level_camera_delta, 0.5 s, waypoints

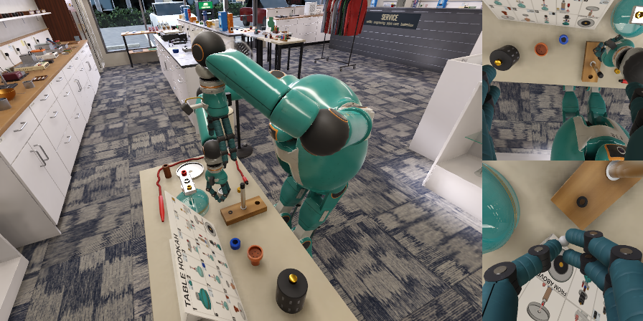R -121 676 693, -1 100 -1, 95 0 -32, 2, tips 0 -10 146, 12 11 148, -12 7 146. L -73 325 544, 0 100 0, -40 0 92, 126, tips 0 75 145, 12 -74 147, -12 -74 147. Base. Camera 818, -2 58 81, 100 4 0

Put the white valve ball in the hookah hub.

R419420505500521500498t500502499i500497499m500500500 L500500500 B500500500
